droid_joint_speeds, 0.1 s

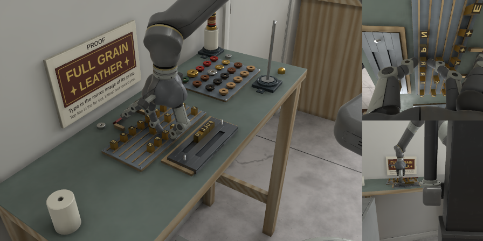R joints -37 37 10 95 -25 53 24, 491 414 40, 5 2 -100, 97 24 6, 20, tips 0 -23 176, 30 125 157, 0 21 178, -30 125 157. Torso joints 803. Base. Camera -170 885 631, 64 -51 -57, -64 -77 -3

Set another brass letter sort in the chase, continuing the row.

[0.00, 0.00, 0.00, 0.00, 0.00, 0.00, 0.00, 0.88, 0.000, 0.027, 0.006, 0.000, 0.000, 0.000, 0.000, -0.015, 0.000, 0.000, 0.000, 0.000, 0.000, 0.000, 0.000, 0.00]
